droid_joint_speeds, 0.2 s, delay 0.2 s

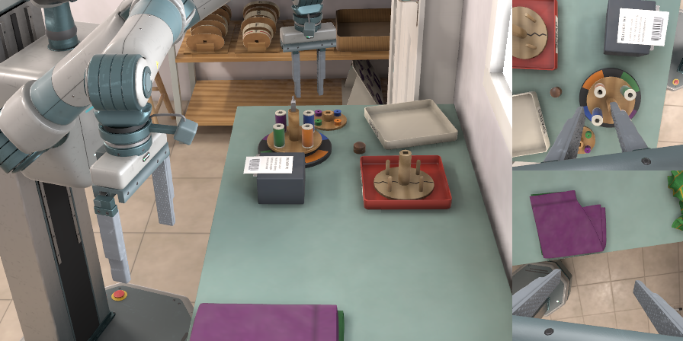R joints 131 -11 99 88 50 91 105, 515 -507 365, 0 0 -100, 0 -100 0, 128. L joints 121 67 -108 121 -74 93 -9, 477 374 185, 0 -1 -100, -87 -49 0, 45. Torso joints 568. Base. Camera 1014 -1248 1031, -33 78 -53, 93 36 -5

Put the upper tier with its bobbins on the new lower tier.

[0.00, 0.00, 0.00, 0.00, 0.00, 0.00, 0.00, 0.00, -0.25, 0.37, -0.04, -0.20, -0.31, -0.09, -0.78, 0.65, 0.000, 0.000, 0.000, 0.00]
